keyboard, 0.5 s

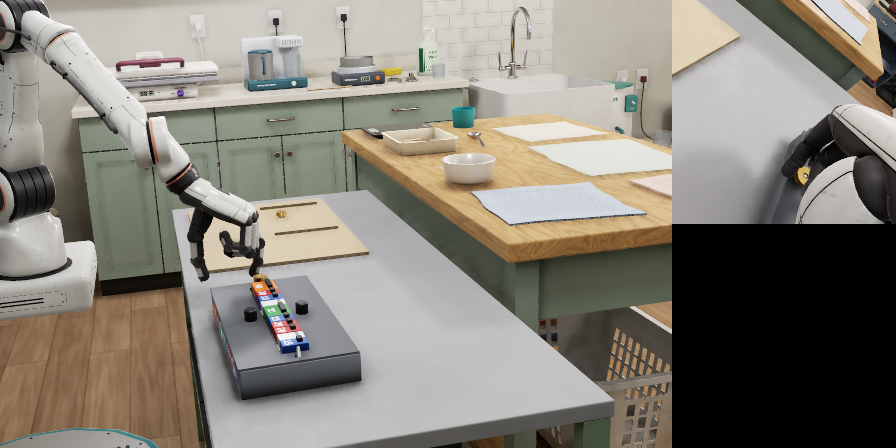R -233 524 1555, -5 100 -2, 97 5 24, 48, tips 21 19 176, 22 115 178, 9 62 105, -14 57 94, -30 56 85. Base. Camera 605, -1 27 96, 100 5 0

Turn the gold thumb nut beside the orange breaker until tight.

> d10 s10
